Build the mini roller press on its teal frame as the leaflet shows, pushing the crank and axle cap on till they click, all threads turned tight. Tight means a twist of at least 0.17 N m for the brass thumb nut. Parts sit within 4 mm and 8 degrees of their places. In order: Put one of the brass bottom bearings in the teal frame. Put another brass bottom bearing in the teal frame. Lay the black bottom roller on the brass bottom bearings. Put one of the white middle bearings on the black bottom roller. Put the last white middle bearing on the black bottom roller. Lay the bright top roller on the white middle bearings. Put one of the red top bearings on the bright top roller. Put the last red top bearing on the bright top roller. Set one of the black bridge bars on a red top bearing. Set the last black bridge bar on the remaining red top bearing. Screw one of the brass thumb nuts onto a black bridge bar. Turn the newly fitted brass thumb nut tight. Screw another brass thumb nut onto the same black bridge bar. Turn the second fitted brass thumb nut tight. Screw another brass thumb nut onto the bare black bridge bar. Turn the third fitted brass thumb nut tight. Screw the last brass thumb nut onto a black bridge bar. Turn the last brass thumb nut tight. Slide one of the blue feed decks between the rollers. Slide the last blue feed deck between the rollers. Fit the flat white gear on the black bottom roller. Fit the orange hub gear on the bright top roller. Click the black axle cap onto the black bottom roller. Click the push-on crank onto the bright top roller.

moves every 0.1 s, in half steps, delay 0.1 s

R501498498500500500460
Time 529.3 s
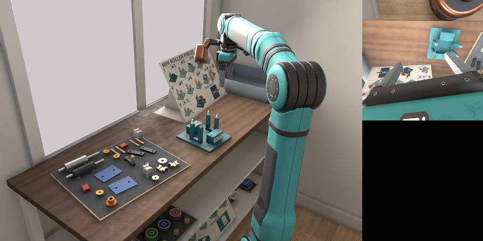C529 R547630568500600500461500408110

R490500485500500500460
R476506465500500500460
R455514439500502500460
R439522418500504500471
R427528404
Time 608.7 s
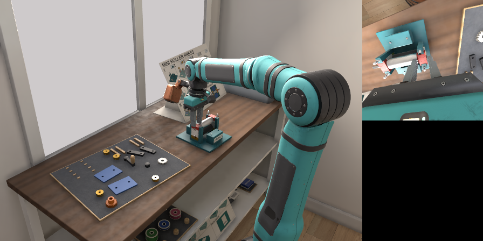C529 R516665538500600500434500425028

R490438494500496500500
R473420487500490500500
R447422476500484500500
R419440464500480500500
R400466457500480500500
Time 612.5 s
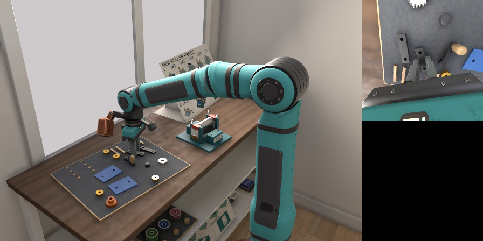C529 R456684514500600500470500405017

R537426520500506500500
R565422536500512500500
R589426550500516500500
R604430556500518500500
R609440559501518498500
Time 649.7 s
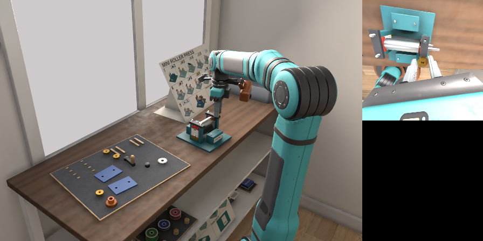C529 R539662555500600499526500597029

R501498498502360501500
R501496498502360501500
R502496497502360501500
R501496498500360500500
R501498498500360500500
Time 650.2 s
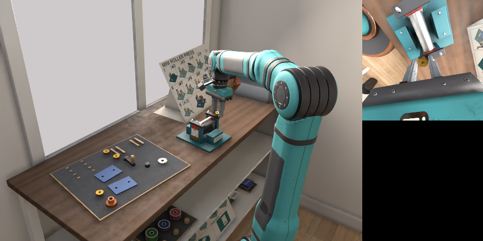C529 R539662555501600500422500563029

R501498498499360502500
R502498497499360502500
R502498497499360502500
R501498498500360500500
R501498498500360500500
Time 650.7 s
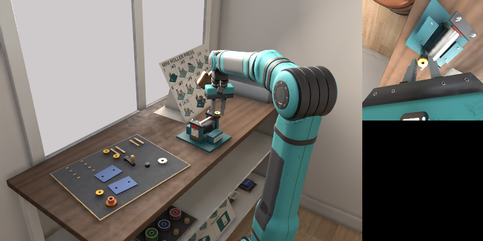C529 R539662555500600500403500474029

R501496498499360502500
R501496498499360502500
R501496498499360502500
R501498498500360500500
R502498497500360500500
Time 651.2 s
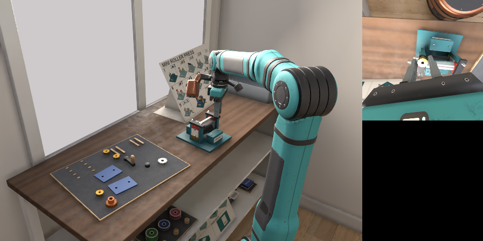C529 R539662555500600500484500401029

R502498497500360500500
R501498498500360500500
R501498498498362499500
R499498497498368499500
R499498497498406499500
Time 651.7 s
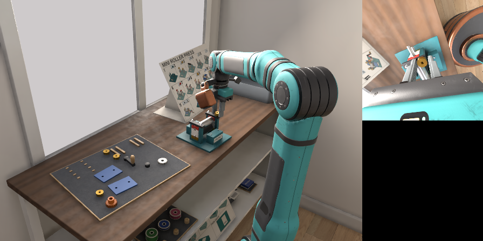C529 R539662555500600500577500436029

hold
hold
R501496498500498500483
hold
hold
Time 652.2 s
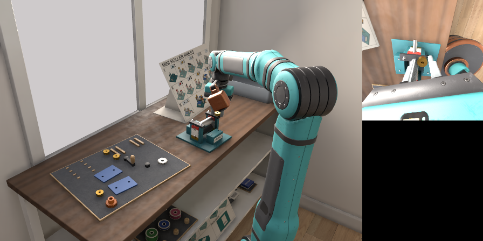C529 R539662555501600500593499464028

hold
R502498497500508500500
R502498497500546500500
R502498497500592500500
R502498497500626500500
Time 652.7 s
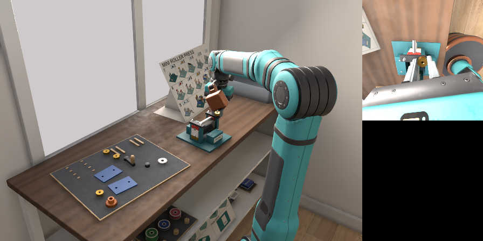C529 R539662555500600500587499451024

R502498497500638500500
R502498497500640500500
R502498497501640498500
R502498497501642498500
R502498497501642498500
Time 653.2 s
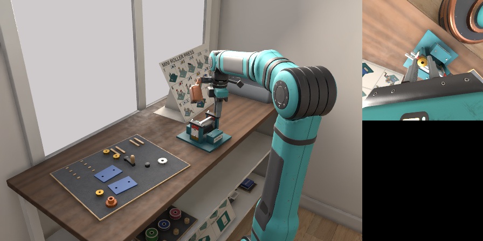C529 R538662555500600500505499400024

R502498497503642499500
R502496497503640499500
R502496497501640498500
R502496497501640498500
R502496497501642498500
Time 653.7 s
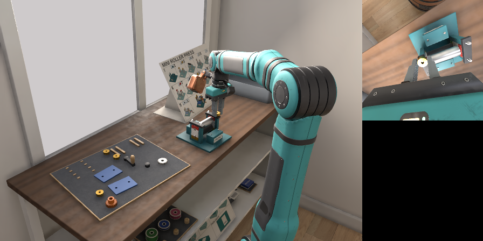C529 R539662555500600499411500454024

R502496497501642498500
R502496497501642498500
R502496497501642498500
R502496497501642498500
R502496497501642498500
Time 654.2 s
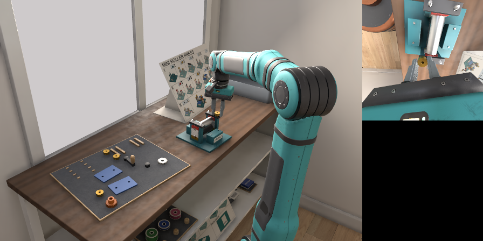C529 R539662555500600500411500546024

R502496497499640497500
R502496497499640497500
R500496496498640499500
R500496496500640500500
R500496496500640500500
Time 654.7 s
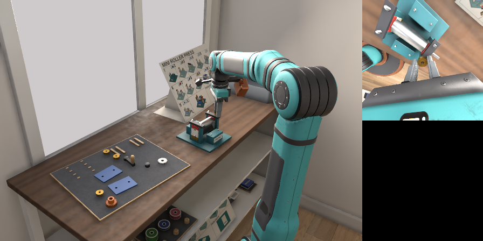C529 R539662555500600500495500600024

R502496497500640500500
R502496497500640500500
R502496497500632500500
R502496497500594500500
R502496497500550500500
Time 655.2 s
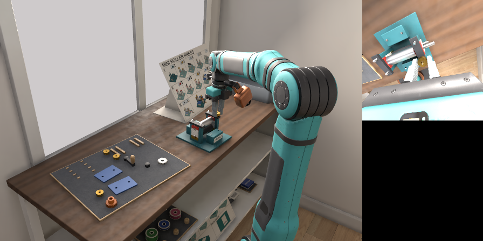C529 R539662555500600500582500557024

hold
hold
hold
R502496497500498500510
R502496497500498500505
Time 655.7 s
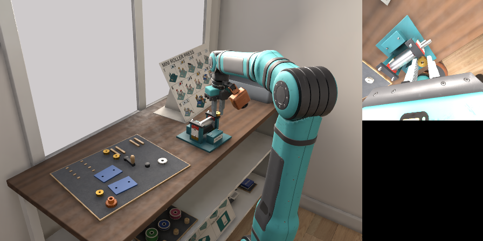C529 R539662555500600500589500545024

hold
hold
R500498500500492500500
R501498498500454500500
R501498498500410500500
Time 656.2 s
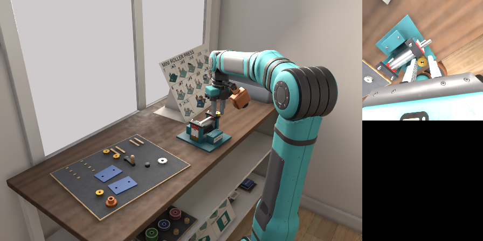C529 R539662555500600500588500548029

R499498497500376500500
R499498497500362500500
R499498497500360500500
R502498497500360500500
R502496497500360500500
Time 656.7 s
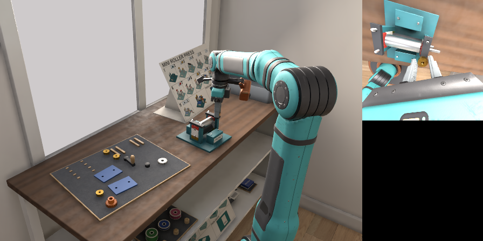C529 R539662555500600500515500599029

R502496497500360500500
R501496498500360500500
R501498498502360501500
R501498498502360501500
R502498497499360502500
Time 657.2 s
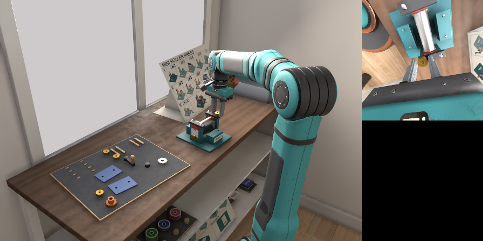C529 R539662555501600500422501563029

R502498497500360500500
R501498498499360502500
R501498498499360502500
R501496498499360502500
R501498498500360500500
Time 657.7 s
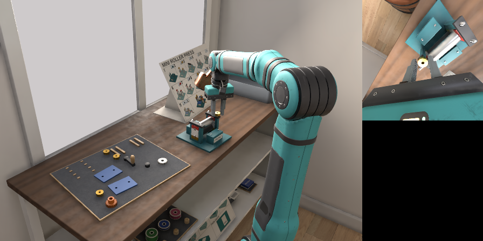C529 R539662555501600500407500464029

R501496498501360503500
R501498498499360502500
R501498498499360502500
R501498498500360500500
R500498496500368500500
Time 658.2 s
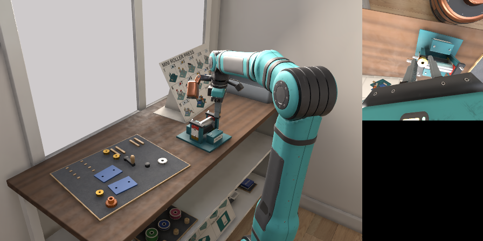C529 R539662555500600500484500401029

R502496497500408500500
R501496498500452500500
hold
R501498498500498500483
hold
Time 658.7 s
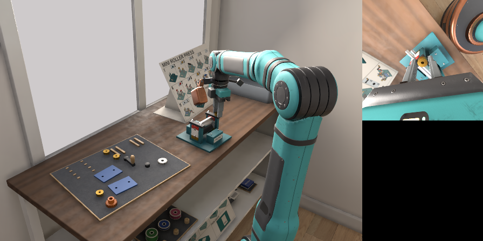C529 R539662555500600500535500406026

hold
hold
R500498496500508500500
R500498496500542500500
R500498496500584500500
R500498496500614500500
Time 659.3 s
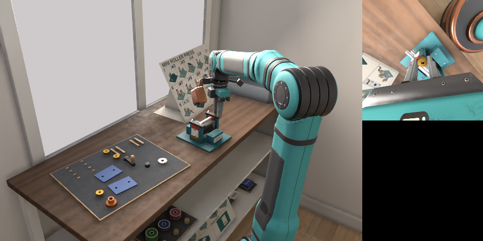C529 R539662555500600500529500404024

R500498496500626500500
R502498497500628500500
R502498497500630500500
R502498497500630500500
R501498498500630500500
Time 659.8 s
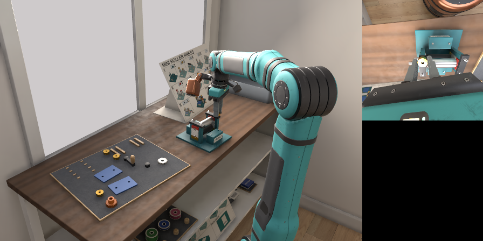C529 R539662555500600500436500423024

R501498498500628500500
R501498498500628500500
R501498498500628500500
R501498498501628498500
R502498497501628498500
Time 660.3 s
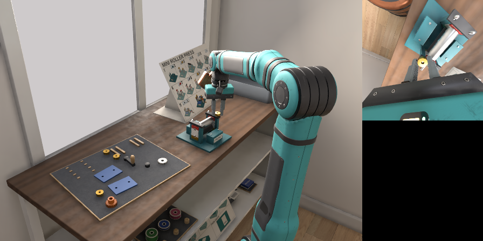C529 R539662555500600500400500499024

R502498497501628498500
R502498497501628498500
R502498497501628498500
R502498497501628498500
R502498497501628498500
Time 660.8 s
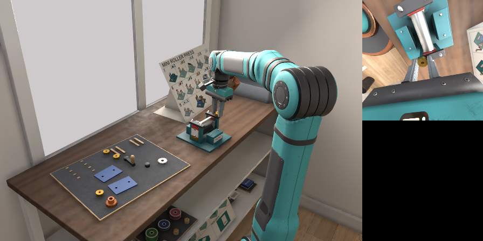C529 R538662555500600500441500581024

R502498497500628500500
R502498497498628499500
R502498497498628499500
R502498497498622499500
R502498497500588500500
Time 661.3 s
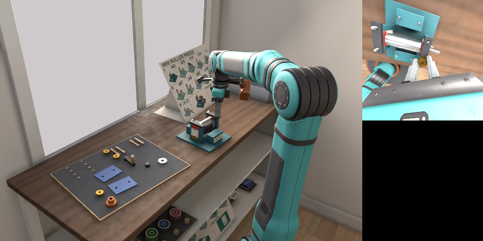C529 R539662555500600500531500595023

R501498498500548500500
hold
hold
R501498498
R501498498500508500500
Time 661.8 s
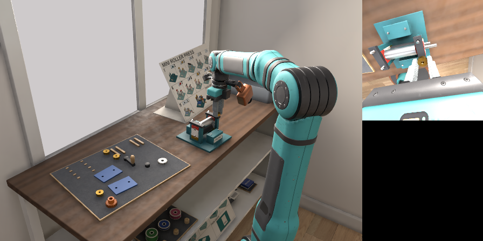C529 R539662555501600500564500576024

R501498498500544500500
R501498498500580500500
R501498498502576501500
hold
hold
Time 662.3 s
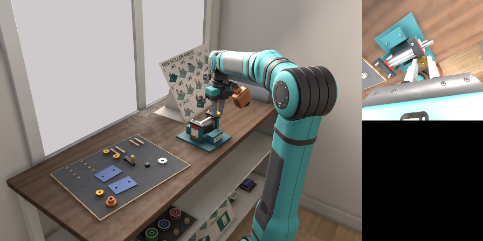C529 R539662555500600500586500551024

R501498498500502500500
hold
R501498498500500500510
R501498498500500500507
hold
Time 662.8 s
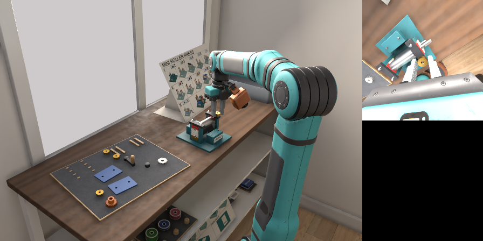C529 R539662555500600500589500545033

hold
R502492497
R502474497
R499448495500498500507
R486422485500488500500
R470408468500474500500
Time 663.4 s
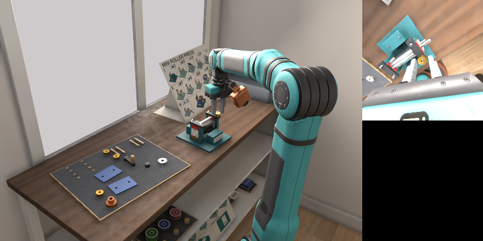C529 R539657555500600500589500546037

R443412443500454500500
R418426419500436500500
R398446401500424500500
R388464390499420502500
R386480386499418502500
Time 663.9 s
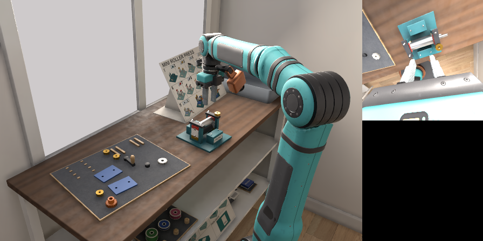C529 R524642540501600500564499577037

R384492385499418502500
R384502385499418502500
R384508385499418502500
R384514385499418502500
R384518385499418502500
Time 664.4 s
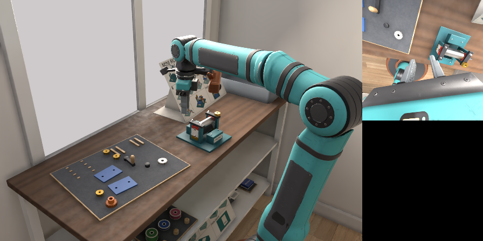C529 R501641519501600500515499599037

R384524385498418503500
R383528387498418503500
R385532388498418503500
R385536388499418502500
R387542389497418501500
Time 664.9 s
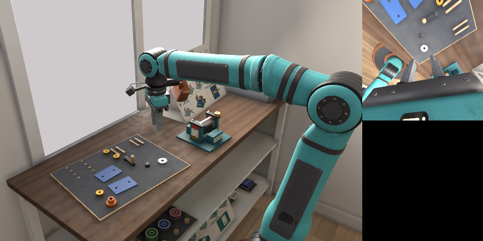C529 R477646495501600501455500589037

R387546389497418501500
R388552390497420501500
R392556392498420503500
R394564396498420503500
R402570403498422503500
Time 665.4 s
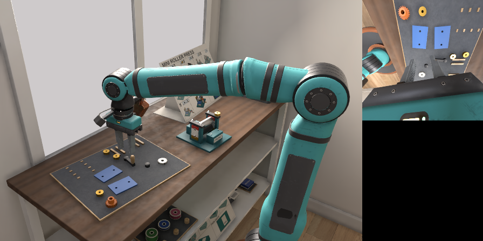C529 R453656471501600501412501548037

R414574417499436502500
R433572433499454502500
R455566455499474502500
R474556473
R490536489
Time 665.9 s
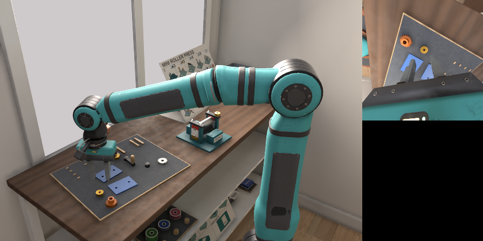C529 R435670454501600501400501507037

hold
R500504500
hold
hold
hold
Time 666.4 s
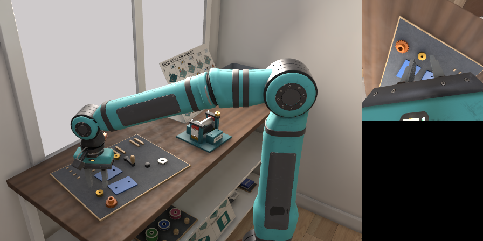C529 R434675453500600500400500505037

hold
R502498501
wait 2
R503512502
R505526503
R505534503
R504532500
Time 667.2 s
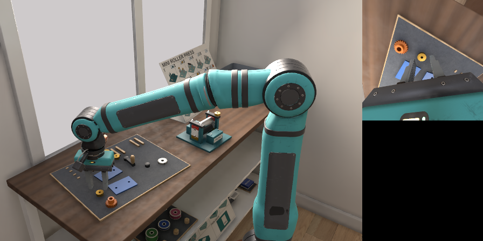C529 R434678453500600500400500505037

R504528500
R503524499
R502516501
hold
R502500501
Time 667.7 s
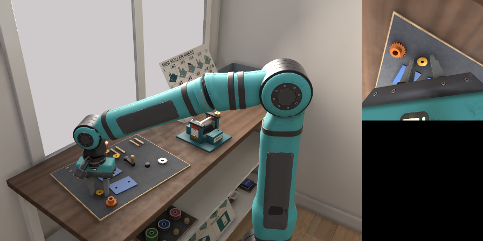C529 R434684453500600500400500505037

R503498499500500500463
hold
hold
hold
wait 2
R506474506
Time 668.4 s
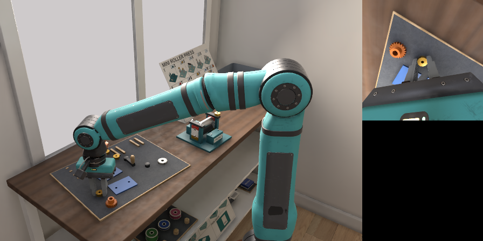C529 R434684453500600500400500505023

R512452514500496500500
R531436534500476500500
R553436556500452500500
R572442579500428500500
R585448592500414500500
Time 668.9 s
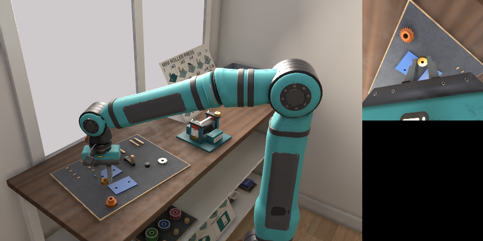C529 R440675460500600500401500488023

R590456599500406500500
R593460601500404500500
R594464604500404500500
R596466605503404499500
R596470605503404499500
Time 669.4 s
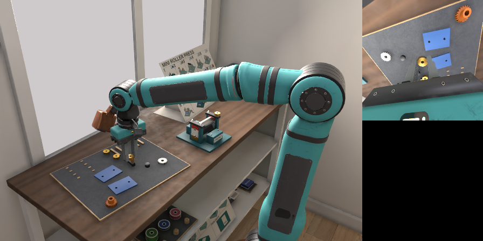C529 R461665484499600499437499423023

R596472605503402499500
R596474605501402498500
R598474606501402498500
R598476606501404498500
R597478608501404498500
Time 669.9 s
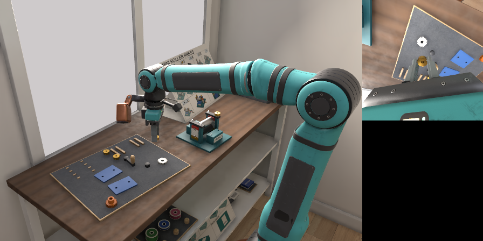C529 R479660504499600500497500400023

R597480608501404498500
R597482608501404498500
R598482606501404498500
R598484606501402498500
R598486606501402498500
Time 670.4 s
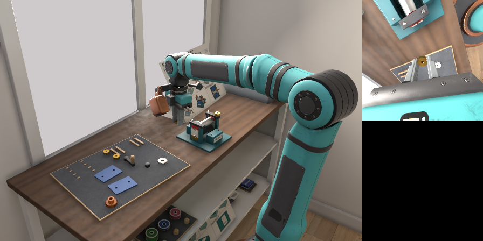C529 R499656527499600499564500423023

R597488608503404499500
R597492608503404499500
R596494605501408498500
R589498597502420497500
R579502586502436497500
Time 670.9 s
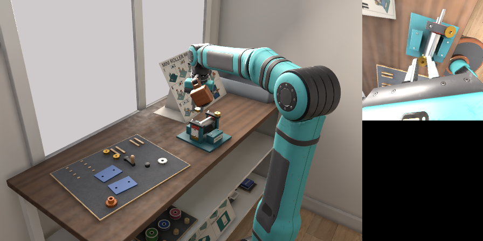C529 R521654552499600499599501489023

R563510567501460498500
R545516550501480498500
R527514530
hold
hold
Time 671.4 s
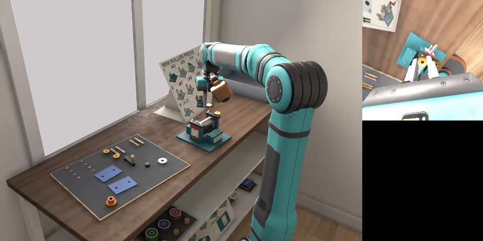C529 R530657562500600499600500507023

hold
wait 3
R500496496
hold
hold
hold
